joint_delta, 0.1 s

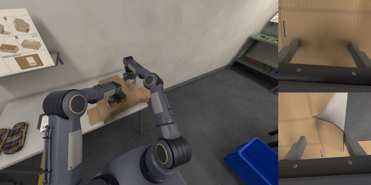R joints 10 70 29 28 -46 91 2, 669 -260 53, -7 3 -100, 5 -100 -3, 79. L joints -35 63 -3 73 -29 48 53, 543 -90 17, 22 0 -98, 2 -100 0, 110. Torso joints 412. Base. Camera 42 -37 664, 60 -30 -74, -45 -90 0

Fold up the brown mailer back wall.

R461534487426490539487497 L504510503503499494491501 T499 B500500500
